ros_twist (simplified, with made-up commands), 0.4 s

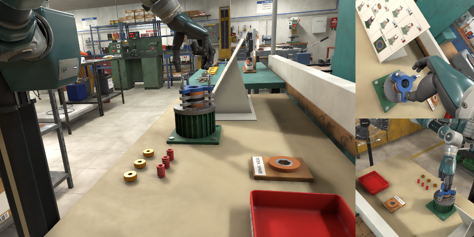R 486 -51 203, -1 0 -100, 91 42 -1, 65, tips 15 7 125, 24 86 126, 6 87 126, -10 41 66, -22 39 60. Base. Camera 484 -772 264, -6 96 -28, 100 5 -7

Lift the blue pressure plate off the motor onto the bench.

twist: {linear: {x: -0.001, y: 0.002, z: -0.091}, angular: {x: 0.00, y: 0.00, z: 0.00}}
gripper: {position: 0.065}
thumb: {thumb_x: 0.000, thumb_y: 0.000, thumb_z: 0.000}
index: {index_x: 0.000, index_y: 0.000, index_z: 0.000}
middle: {middle_x: 0.000, middle_y: 0.000, middle_z: 0.000}
ring: {ring_x: 0.000, ring_y: 0.000, ring_z: 0.000}
little: {little_x: 0.000, little_y: 0.000, little_z: 0.000}
cmd_vel: {linear: {x: 0.000, y: 0.000}, angular: {z: 0.000}}
